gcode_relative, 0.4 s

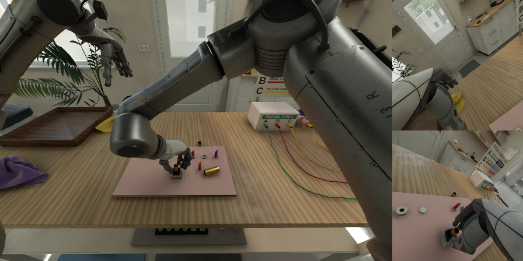R 447 96 66, -1 0 -100, 74 -67 -1, 25, tips 15 30 134, 25 71 136, 6 72 136, -11 72 131. L 607 294 331, 0 0 -100, -100 0 0, 104, tips 9 10 133, 25 -112 135, 7 -113 135, -11 -113 131. Camera 142 7 449, 81 4 -59, 5 -100 0

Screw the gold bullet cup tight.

T1 G91 G1 X-0.4 Y-0.8 Z-0.3 A-0.2 B-0.1 C18.8 S25.7
T2 G91 G1 X0.0 Y-0.4 Z0.1
